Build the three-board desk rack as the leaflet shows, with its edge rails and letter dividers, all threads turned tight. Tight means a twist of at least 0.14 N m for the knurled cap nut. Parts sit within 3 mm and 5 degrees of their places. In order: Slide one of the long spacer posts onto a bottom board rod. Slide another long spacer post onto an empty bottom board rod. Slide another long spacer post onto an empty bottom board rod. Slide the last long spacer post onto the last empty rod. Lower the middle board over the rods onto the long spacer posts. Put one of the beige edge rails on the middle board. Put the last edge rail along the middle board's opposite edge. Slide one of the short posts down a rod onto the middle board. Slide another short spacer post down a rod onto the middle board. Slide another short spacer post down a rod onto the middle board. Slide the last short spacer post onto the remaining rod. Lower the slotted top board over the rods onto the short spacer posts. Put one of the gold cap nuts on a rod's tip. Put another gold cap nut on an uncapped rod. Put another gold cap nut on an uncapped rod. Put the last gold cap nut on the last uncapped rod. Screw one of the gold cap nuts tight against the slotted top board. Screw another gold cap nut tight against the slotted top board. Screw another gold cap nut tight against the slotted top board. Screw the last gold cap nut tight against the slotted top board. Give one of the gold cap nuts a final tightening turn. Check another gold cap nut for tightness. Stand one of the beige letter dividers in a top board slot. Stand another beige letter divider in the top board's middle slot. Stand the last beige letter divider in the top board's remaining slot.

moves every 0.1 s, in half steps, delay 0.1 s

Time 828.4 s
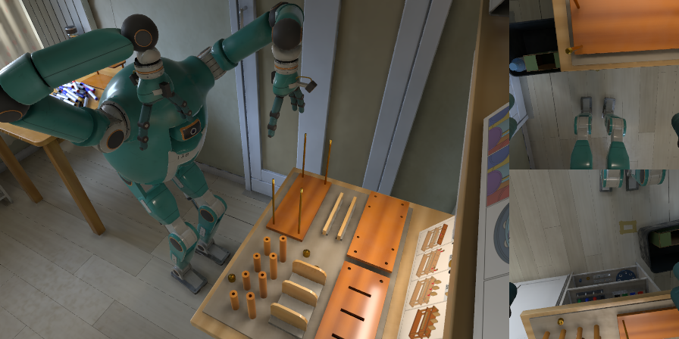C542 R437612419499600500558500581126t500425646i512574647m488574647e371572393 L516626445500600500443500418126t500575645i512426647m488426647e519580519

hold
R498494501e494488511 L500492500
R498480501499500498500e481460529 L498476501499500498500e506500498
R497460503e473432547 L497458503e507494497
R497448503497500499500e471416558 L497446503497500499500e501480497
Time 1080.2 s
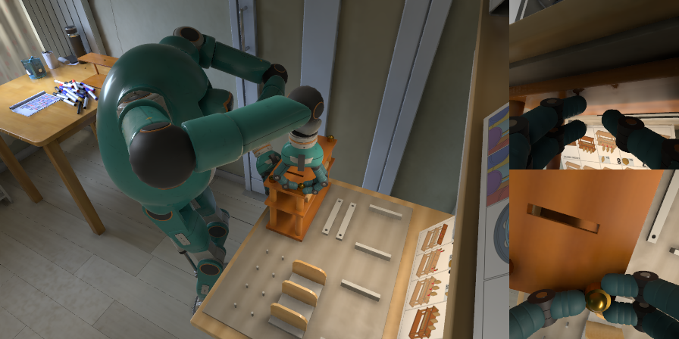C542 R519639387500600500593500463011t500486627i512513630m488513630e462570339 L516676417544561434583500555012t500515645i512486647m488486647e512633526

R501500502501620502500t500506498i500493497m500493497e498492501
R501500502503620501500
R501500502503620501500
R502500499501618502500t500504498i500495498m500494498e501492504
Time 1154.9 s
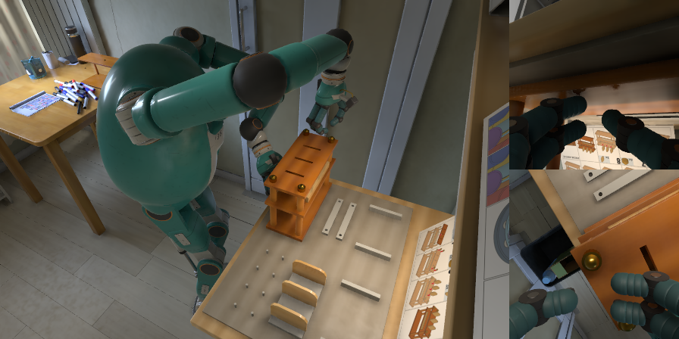C542 R542630439500600500432500427024t500479630i512520631m488519631e498563377 L516676417544561434583500555012t500515645i512486646m488486647e513633526

R468498517500386500500e500506494
R463502521499386498500e502510493 Li500494503
R460504520499386498500e503512492
R462508517500384500500e506516493
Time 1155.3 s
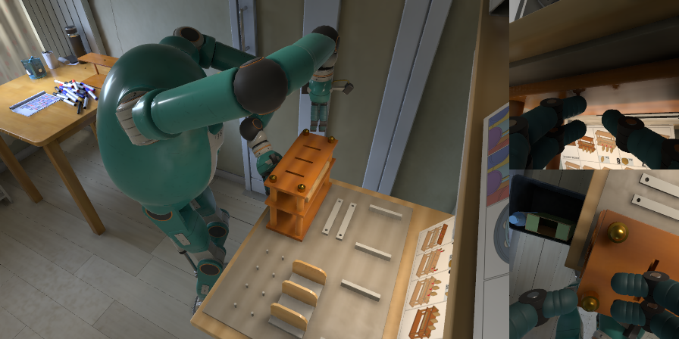C542 R534630442500600500510500400024t500479630i512520631m488519631e498565376 L516676417544561434583500555012t500515645i512486647m488486647e513633526

R472512511500384500500e507520495
R483516506499386498500e507524495
R491524504499386498500e509528495
R496526500500386500500e510530494 Li500494502
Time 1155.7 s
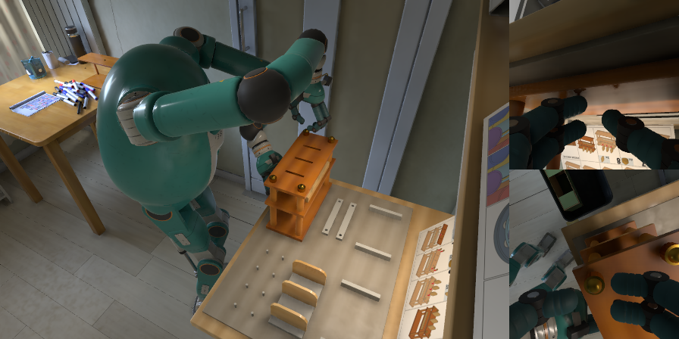C542 R529633444501600500581499442024t500479630i512520631m488519631e500570375 L516676417544561434583500555012t500515645i512486647m488486647e513633526

R497524497500386500500e509530495
R499520498499386498500e507528495
R499514498499386498500e505524496
R501514497500386500500e505524496
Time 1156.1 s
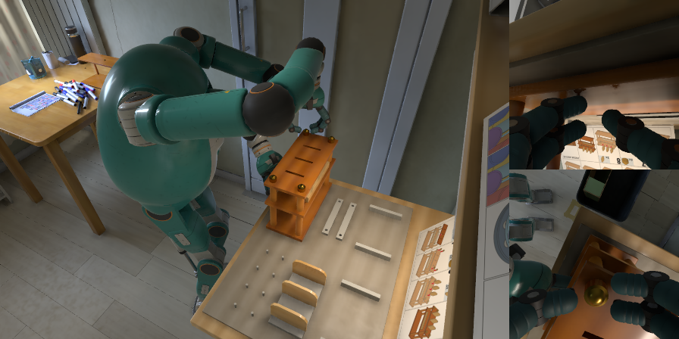C542 R529637444500600500597500522024t500479630i512520631m488519631e502576374 L516676417544561434583500555012t500515645i512486647m488486647e513633526

R503512497499386498500e505520496
R503510497499394498500e506518498
R501508497500432500500e504514499
R502502499500474500500 Li500493502
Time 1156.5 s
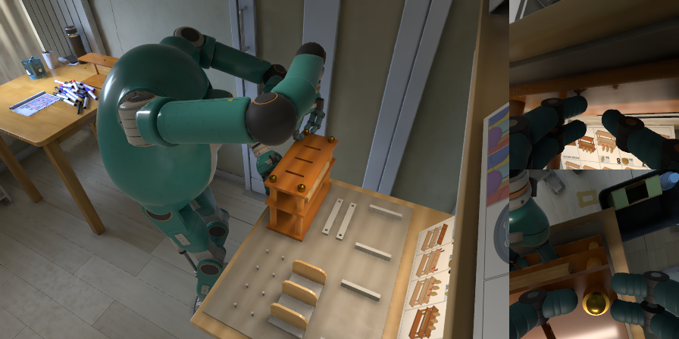C542 R529639443500600500559500581023t500479629i512520631m488519631e502580373 L516676417544561434583500555012t500515645i512486647m488486647e513633526

hold
R500502500
R500502500
R500504500
R500506500
Ri500499500 Li500494502
hold
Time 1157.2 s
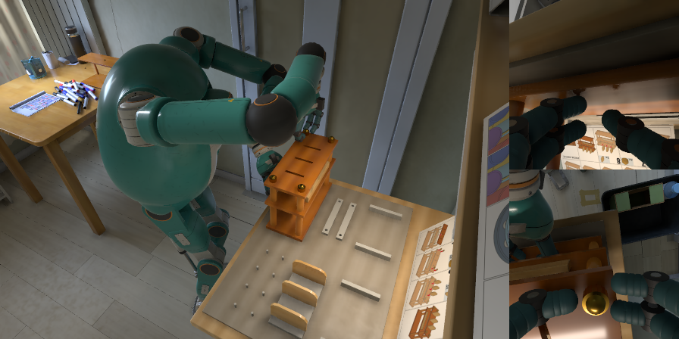C542 R529639443500600500558500581023t500479629i512520630m488519630e502580373 L516676417544561434583500555012t500515645i512486647m488486647e513633526

hold
R499500498500502500500t500504500i500495500m500495500
R500498496500504500500
R500496496500506500500t500504500i500495500
R499496498500510500500t500503500i500496500m500496500
R500498500500516500500t500503500i500500499
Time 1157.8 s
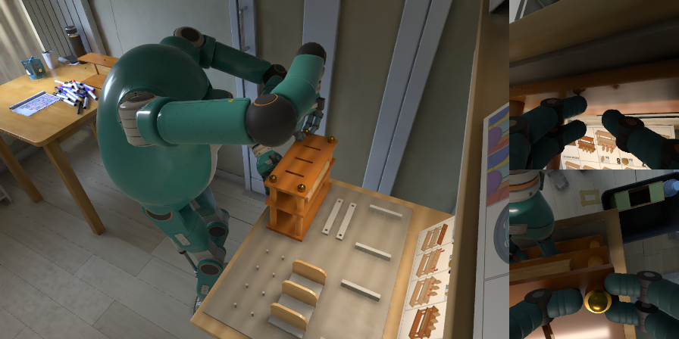C542 R529639443500600500562500579014t500484629i512515631m488514630e502579373 L516676417544561434583500555012t500515645i512486647m488486647e513633526

R500500500500526500500t500499500i500498499m500499500
R500500500500560500500t500503498i500495498m500497498
R498500501501596502500i500495498
R498500501501614502500t500503498m500497498e494482502
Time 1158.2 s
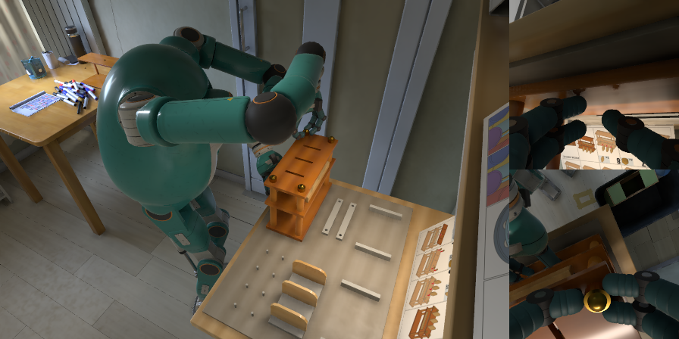C542 R529639443500600500589500546011t500485628i512513630m488513630e502578373 L516676417544561434583500555012t500515645i512486647m488486647e513633526

R500500500501618502500t500503498i500497498m500497498
R500500500501618502500t500505498i500495498m500494498
R501500502500616500500i500494498e497480503 Li500495502
R501500502500618500500t500505498
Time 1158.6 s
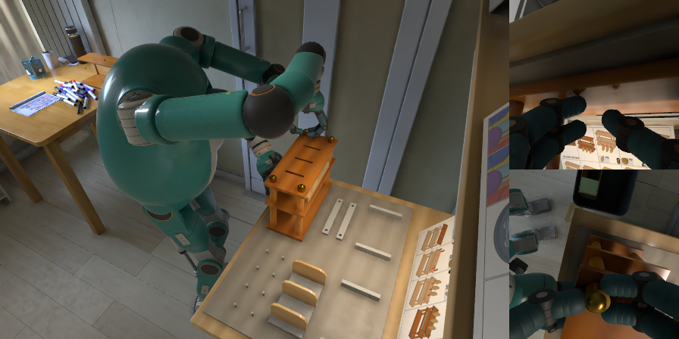C542 R529639444500600499592500462009t500486628i512512630m488511630e501574374 L516676417544561434583500555012t500515645i512486647m488486647e513633526

R501498502503618501500
R501498502503618501500t500504498i500496498m500497499e493480505
R503500501501618502500t500503499i500497499
R503500501501616502500t500502499m500498499
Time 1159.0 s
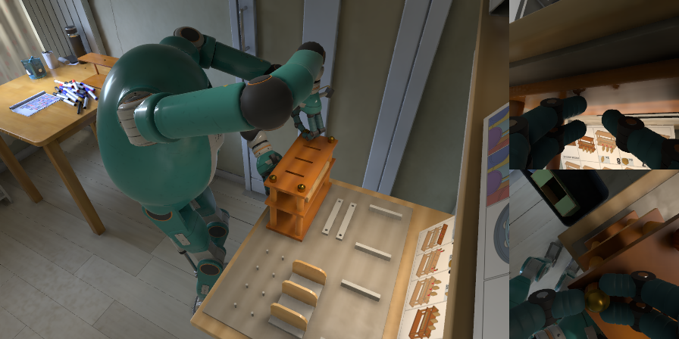C542 R529639444500600500531500405009t500486629i512512630m488511630e500570375 L516676417544561434583500555012t500515645i512486647m488486647e512633526

R503500501501616502500i500498499m500499499e497480508 Li500495502
R503500501501616502500t500501499
R504500500501618502500t500501500i500499499m500499500
R504500499501616502500e493476509
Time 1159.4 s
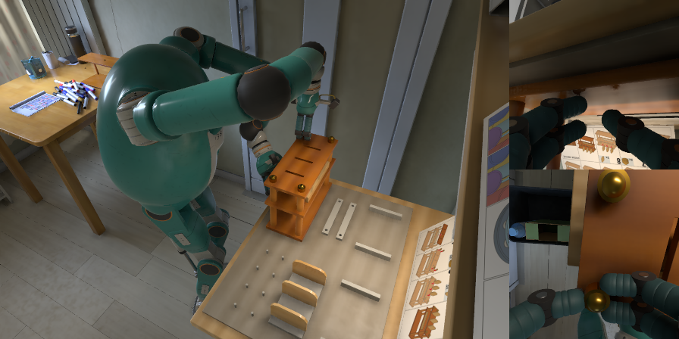C542 R530639444500600500447500415010t500485629i512512630m488512630e499567376 L516676417544561434583500555012t500515645i512486647m488486647e513633526

R504500499501616502500i500498499
R504500499501618502500m500498499
R503500497501618502500t500502499
R501500497501616502500
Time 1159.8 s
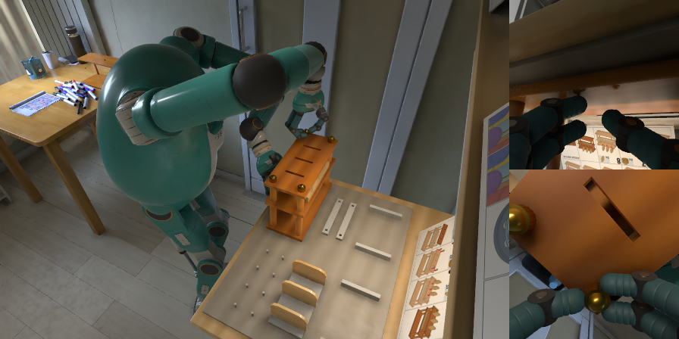C542 R530639444500600500401500485010t500485629i512513630m488513631e498562378 L516676417544561434583500555012t500515645i512486647m488486647e513633526

R501500497501616502500e491472514
R501500497501618502500
R501500497501618502500
R501500497501616502500
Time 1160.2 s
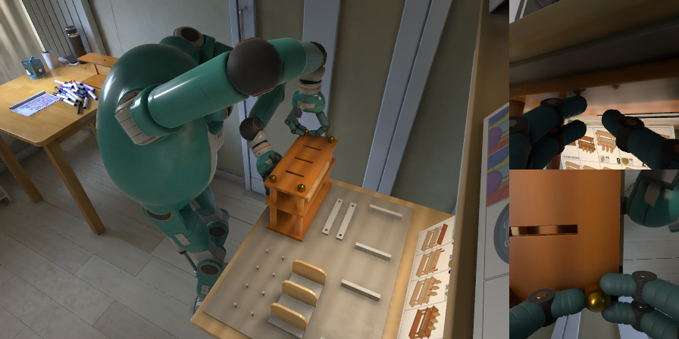C542 R530639443500600500424500565010t500485629i512513630m488513631e495556380 L516676417544561434583500555012t500515645i512486647m488486647e513633526

R501500497501616502500
R499500498501618504500e488470520
R499498498501608502500
R501498497501568502500
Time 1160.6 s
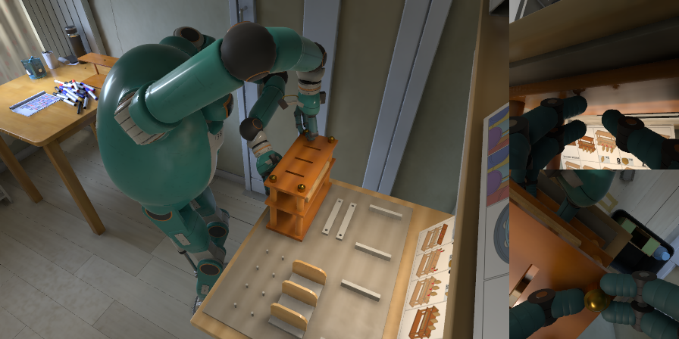C542 R530639443500600500498500600010t500485629i512513631m488512631e493550384 L516676417544561434583500555012t500515645i512486647m488486647e513633526

R502498499500526500500
hold
hold
R502500499500492500500t500501499i500498499
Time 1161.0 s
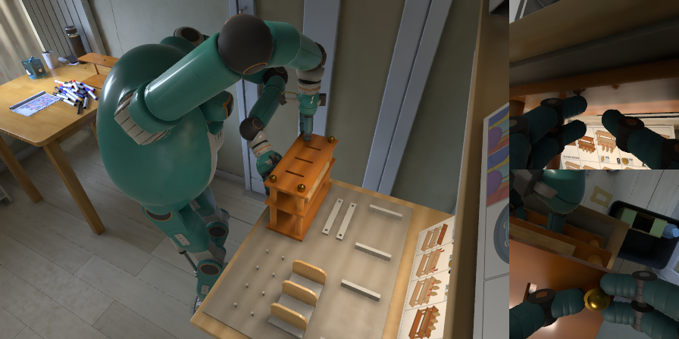C542 R530639443500600500510500599010t500485629i512513631m488512631e493549385 L516676417544561434583500555012t500515645i512486647m488486647e513633526

R502500499500480500500t500501500i500499500m500499500
R502500499500442500500t500499500i500501500m500501500
R502500499500404500500t500498500i500502500m500503500
R501500497500384500500t500496500i500503500m500504500
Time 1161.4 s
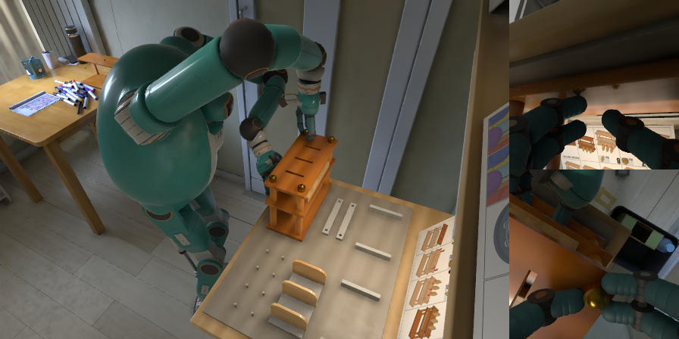C542 R530639443500600500470500595013t500484629i512515631m488513631e494553383 L516676417544561434583500555012t500515645i512486647m488486647e513633526

R502500499499382498500t500495500i500504499m500505500
R503500501499382498500i500505499m500506500e510524488
R501502502499382498500
R501500502499382498500i500502500m500502500
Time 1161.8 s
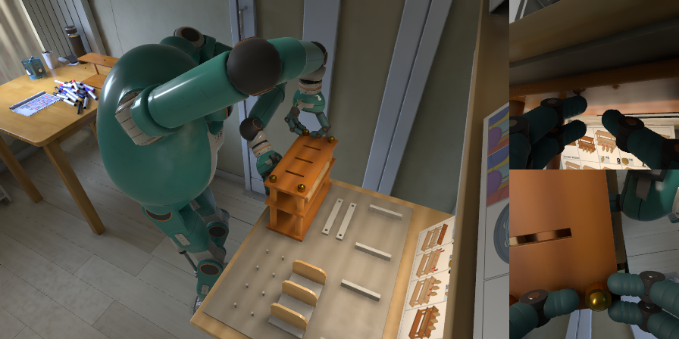C542 R530639443500600500408500538023t500480629i512519631m488519631e496558379 L516676417544561434583500555012t500515645i512486647m488486647e513633526

R500500500499382498500
R500500500499382498500e508522493
R498502501499382498500
R499500503499380498500
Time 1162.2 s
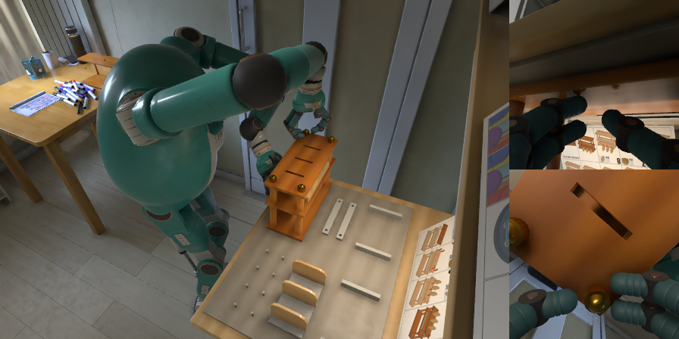C542 R530638444500600500411500454024t500479629i512520631m488520631e498564377 L516676417544561434583500555012t500515645i512486647m488486647e513633526

R498502501499382498500e507520495
R498502501499380498500
R498500501499382498500
R498502501499382498500
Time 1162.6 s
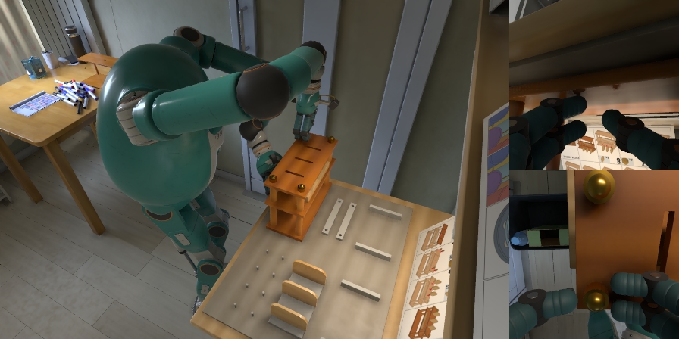C542 R530639444500600500479500402024t500479629i512520631m488520631e500568376 L516676417544561434583500555012t500515645i512486647m488486647e513633526

R498500501499382498500e505516496
R497500499499380498500
R497500497499382498500
R499502496500384500500
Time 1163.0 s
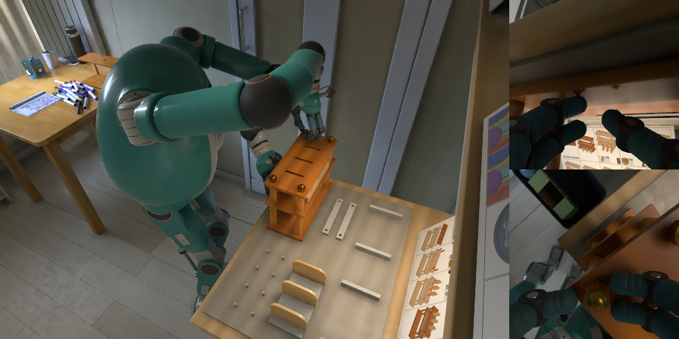C542 R529639444500600500561500421024t500479629i512520631m488520631e501572374 L516676417544561434583500555012t500515645i512486647m488486647e513633526

R501502497499382498500e503514497
R501500497499382498500
R499500496499382498500
R499502496499382498500
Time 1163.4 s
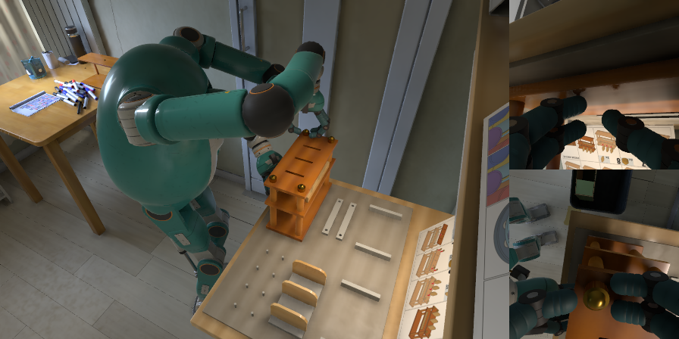C542 R529639443500600500600500496024t500479629i512520631m488520631e501576373 L516676417544561434583500555012t500515645i512486647m488486647e513633526

R501500497499382498500e504512499
R502500499499380498500
R502500499497388499500
R501502497498430501500
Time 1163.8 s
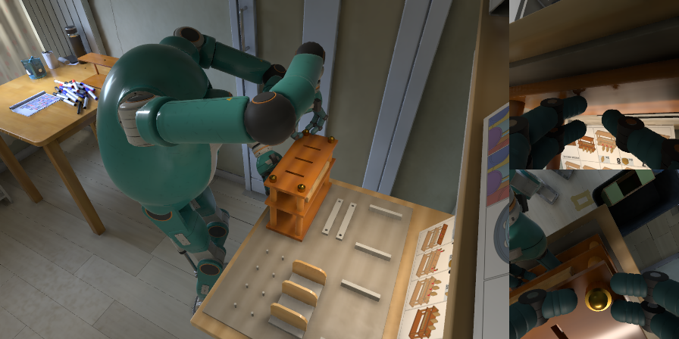C542 R529639443500600500569500573024t500479629i512520631m488520631e502580372 L516676417544561434583500555012t500515645i512486647m488486647e513633526

R502500499500474500500
hold
hold
R502500499500504500500t500505500i500496500m500496500
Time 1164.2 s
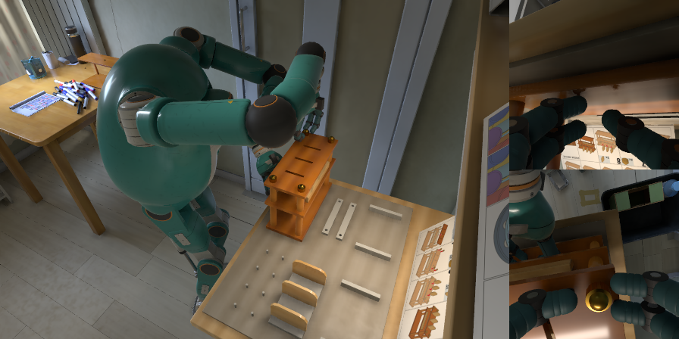C542 R529639443500600500560500580024t500479629i512520631m488520631e502580372 L516676417544561434583500555012t500515645i512486647m488486647e513633526

Rt500506500i500495500m500495500
R502502499500506500500i500495500m500495500
R500502500500510500500t500503500i500495500m500495500
R500500500500516500500t500499499i500499499m500499499
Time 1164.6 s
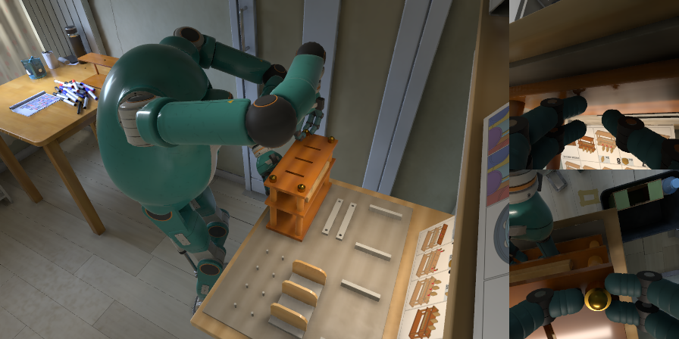C542 R529639443500600500564500577013t500485629i512515631m488514631e502580372 L516676417544561434583500555012t500515645i512486647m488486647e513633526

R500500500501526502500t500502498i500497498m500497498
R500500500501562502500e496488501
R498500501501596502500
R498500501500614500500t500504499i500496499m500497499
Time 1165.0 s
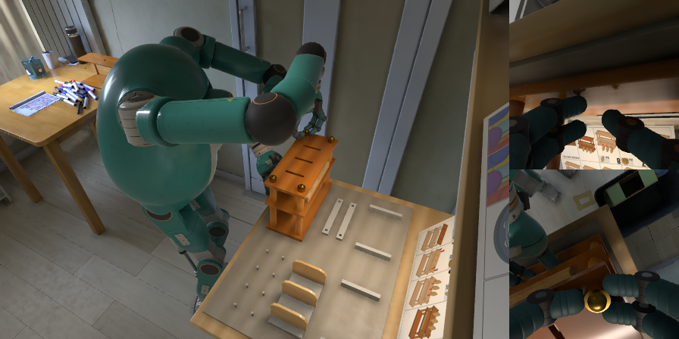C542 R529639443500600500590500543012t500485628i512514630m488513630e502578373 L516676417544561434583500555012t500515645i512486647m488486647e512633526

R500500500501616502500t500505498i500495498m500496499e497482503
R500500500501616502500
R500500500501616502500t500505497i500494498m500495498 Li500495501
R500500500501618502500t500506497i500493498m500495498
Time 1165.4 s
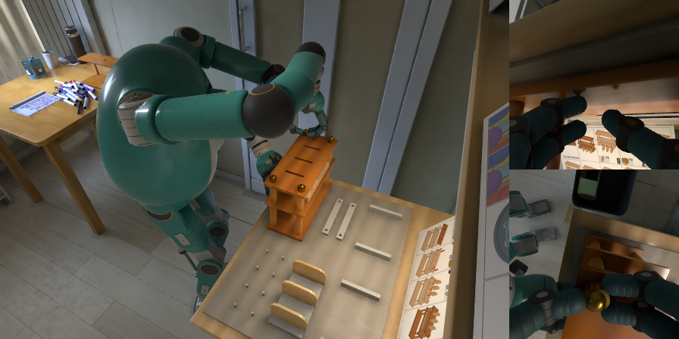C542 R529639444500600500592500460010t500486628i512514630m488512630e501575374 L516676417544561434583500555012t500515645i512486647m488486647e513633526

R501500502501618502500e496478506
R501500502501616502500i500494498 Li500496502
R501500502501616502500t500505497m500496498
R503500501501618502500t500504498i500495498
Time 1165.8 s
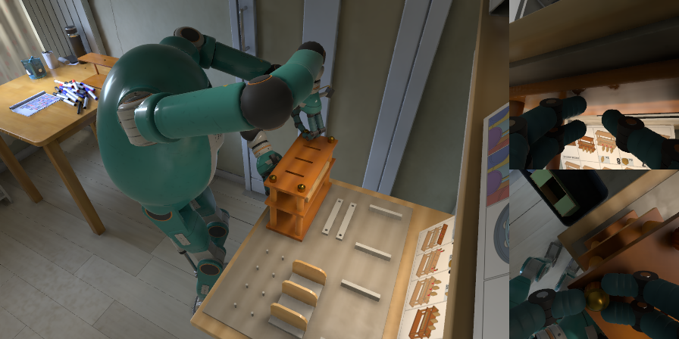C542 R529639444500600500529500404010t500486629i512514631m488512630e500571375 L516676417544561434583500555012t500515645i512486646m488486647e513633526

R503500501501616502500i500496498m500497498e495478508
R503500501501618502500
R504500499501616502500t500503498
R504500499501616502500m500497499
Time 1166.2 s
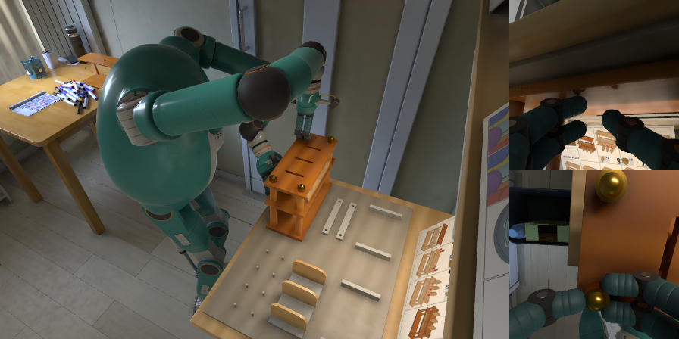C542 R530639444500600500447500415010t500485629i512514630m488512630e499567376 L516676417544561434583500555012t500515645i512486646m488486647e513633526

R504500499501618502500t500503499e493476509
R504500499501618502500
R504500499500616500500
R503500497500616500500
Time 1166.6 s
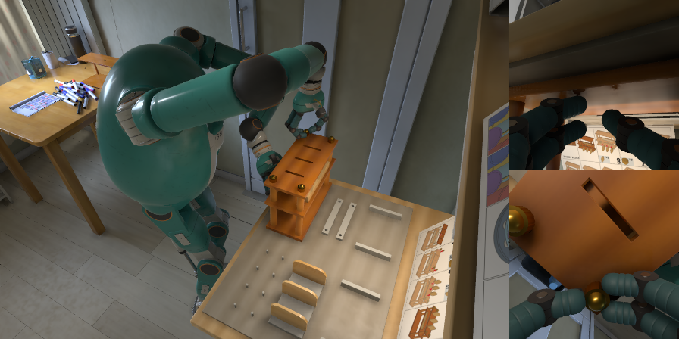C542 R530639444500600500401500485011t500485629i512514631m488513631e498562378 L516676417544561434583500555012t500515645i512486646m488486647e513633526

R503500497501616502500e490472512
R501500497501618502500i500496498
R501500497501616502500m500497498
R501500497501616502500
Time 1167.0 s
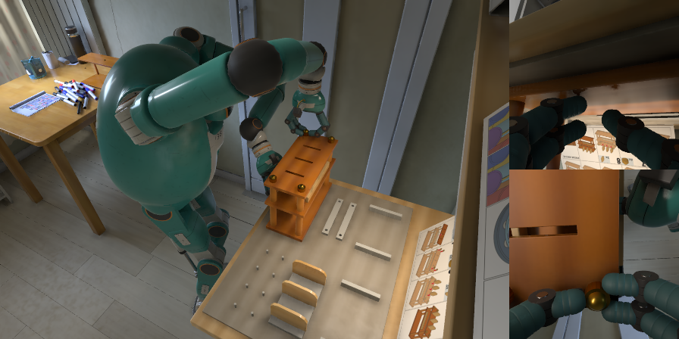C542 R530639443500600500425500566011t500486629i512514631m488513631e496557380 L516676417544561434583500555012t500515645i512486646m488486647e513633526

R501500497501616502500i500497498
R499500498501616502500t500502499e488470518
R499500498501608502500
R501500497501570502500
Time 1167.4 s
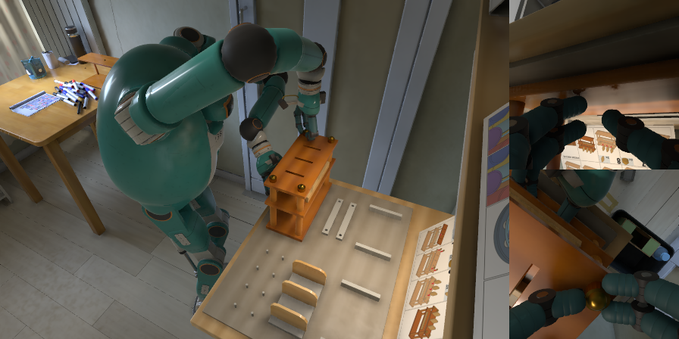C542 R529639443500600500498500600011t500486629i512514631m488513630e493551384 L516676417544561434583500555012t500515645i512486646m488486647e513633526

R502498499i500496499
R502498499500504500500i500496498
hold
Rt500503499
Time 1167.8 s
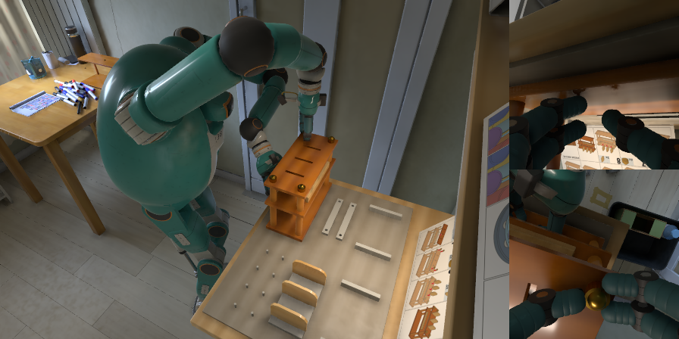C542 R529639443500600500510500599011t500486629i512514631m488512630e493550385 L516676417544561434583500555012t500515645i512486647m488486647e513633526

Rt500502499i500497498m500498499
R502500499500494500500t500501500i500499500m500499500
R502500499500480500500t500499500i500501500m500501500
R502500499500442500500t500498500i500502500m500502500
R502500499499404498500t500496500i500504500m500504500
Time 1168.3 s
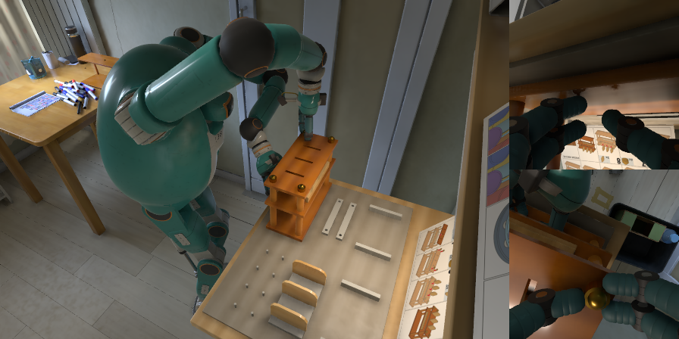C542 R530639443500600500490500600013t500484629i512515631m488513631e494552383 L516676417544561434583500555012t500515645i512486647m488486647e513633526

R502500499499386498500t500495500i500505500m500505500
R502500499499382498500m500505500
R501502502499382498500i500502499e508522488
R501502502499382498500
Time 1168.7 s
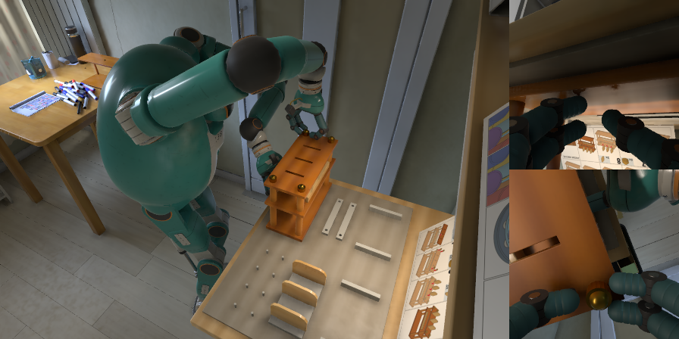C542 R530639443500600500418500558022t500480629i512520631m488519631e496557380 L516676417544561434583500555012t500515645i512486647m488486647e513633526

R501500502499382498500
R500502500500382500500 Li500496502
R501500502499382498500
R501500502499382498500e507518495
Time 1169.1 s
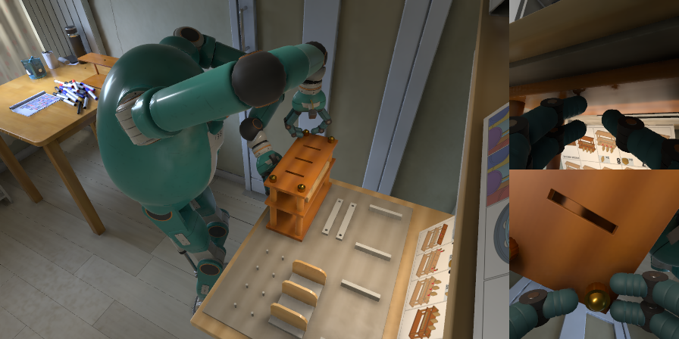C542 R530639444500600500403500475023t500480629i512520630m488519631e498563377 L516676417544561434583500555012t500515645i512486647m488486647e513633526

R498500501499382498500
R498500501499382498500
R498502501499382498500
R498502501499382498500e507518495
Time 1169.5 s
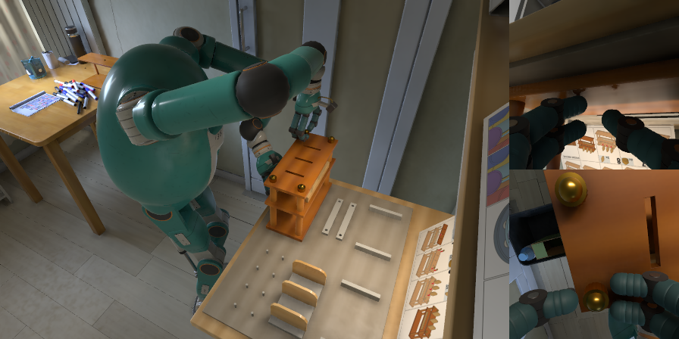C542 R530639444500600500457500410023t500480629i512520630m488519631e499568376 L516676417544561434583500555012t500515645i512486647m488486647e513633526

R498500501499380498500 Li500495502
R497500499499382498500
R497500499499382498500
R499502498500384500500e502514495
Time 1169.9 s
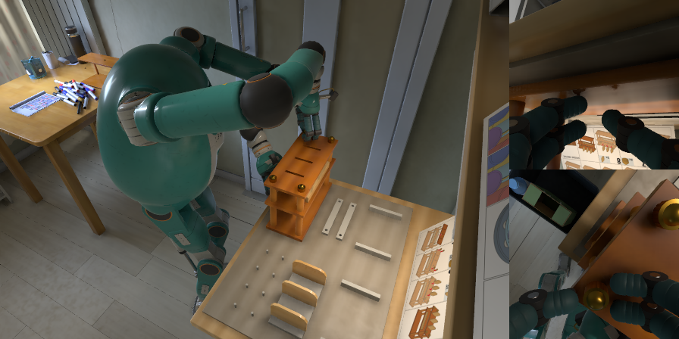C542 R529639444500600500542500409023t500480629i512520630m488519631e501572374 L516676417544561434583500555012t500515645i512486647m488486647e513633526

R499500498500380500500
R499500498499380498500
R499502496499382498500
R499502496499382498500e502514495
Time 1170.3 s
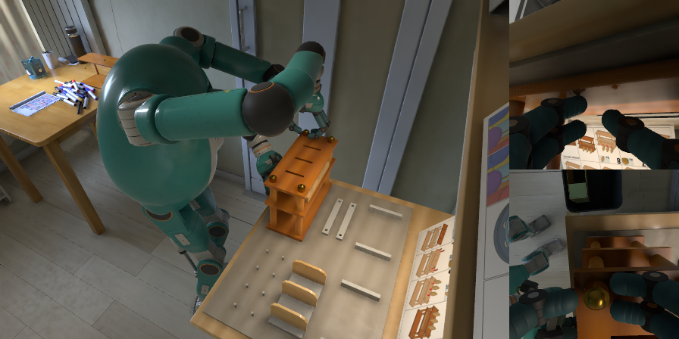C542 R529639444500600500597500474023t500480629i512520630m488519631e501576373 L516676417544561434583500555012t500515645i512486647m488486647e513633526

R501500497499380498500
R501500497499380498500
R501502497500380500500
R501500497500390500500e502512499
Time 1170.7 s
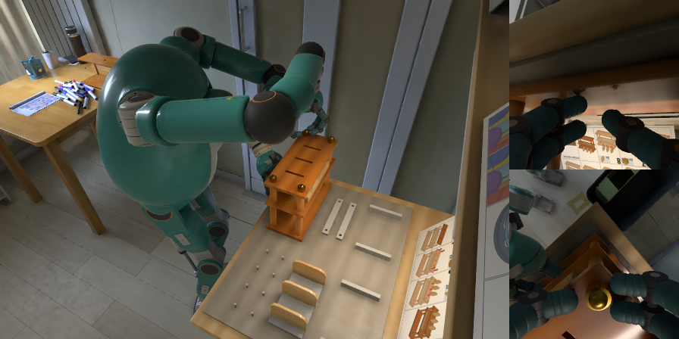C542 R529639443500600500582500558023t500480629i512520630m488519631e502579372 L516676417544561434583500555012t500515645i512486647m488486647e513633526

R504500499499430498500
R502500499
Li500495501
hold
